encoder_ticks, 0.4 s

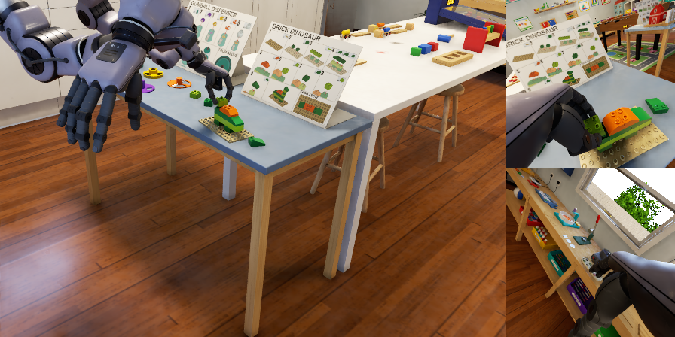R joints 40 -4 75 -51 -107 67, 574 -363 346, -3 -14 -99, 9 -99 13, 96, tips 15 -12 123, 26 105 124, 5 106 125, -16 106 122, -40 102 103. L joints -28 21 108 -16 -53 89, 340 429 92, 27 -15 -95, -49 -87 0, 26, tips 15 -26 124, 22 -67 125, 5 -67 125, -12 -42 56, -28 -40 51. Torso joints 621. Base. Camera 1041 -899 677, -34 80 -49, 90 42 6
2503,2003,2905,1470,830,2813,96,15,-12,123,26,105,124,5,106,125,-16,106,122,-40,102,103,1724,2292,3276,1863,1450,3056,26,15,-26,124,22,-67,125,5,-67,125,-12,-42,56,-28,-40,51,621,0,0,2048

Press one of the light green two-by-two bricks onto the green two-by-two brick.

2502,2003,2905,1470,830,2813,96,15,-12,123,26,105,124,5,106,125,-16,106,122,-40,102,103,1743,2265,3265,1839,1434,3050,11,19,-50,116,21,-54,121,5,-56,120,-12,-43,55,-28,-41,50,621,0,0,2048
